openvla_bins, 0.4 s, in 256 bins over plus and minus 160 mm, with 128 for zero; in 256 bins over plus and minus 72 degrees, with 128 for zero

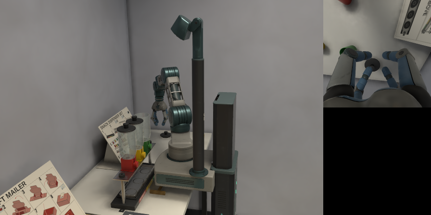R -10 105 2207, 3 96 27, -61 -19 77, 47, tips 0 -33 157, 32 0 158, 0 33 157, -33 0 157. Base. Camera 851, -4 -96 -28

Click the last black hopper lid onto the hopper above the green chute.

151 142 193 129 139 130 74 128 128 128 128 128 128 128 128 128 128 128 128 128 128 128
